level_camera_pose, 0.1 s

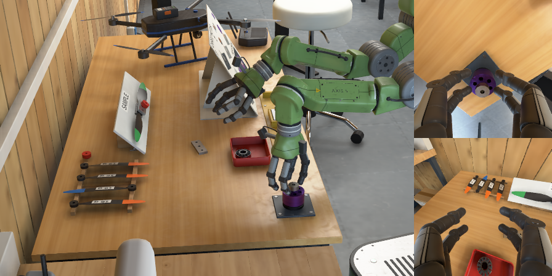R -3 814 1671, -78 55 -31, -37 0 93, 60, tips 18 -38 147, 18 38 147, -18 38 147, -18 -38 147. L 170 926 1452, 0 100 0, 64 0 77, 42, tips 19 29 146, 18 -29 147, -18 -29 147, -18 29 147. Base. Camera 994, -2 48 88, 100 4 0
R499704668422555469463500593060t500500500i500500500m500500500r500500500 L542732613500600500564500577042t500500500i500500500m500500500r500500500 B500500500

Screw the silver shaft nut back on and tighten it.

L542731611499600500517500599042
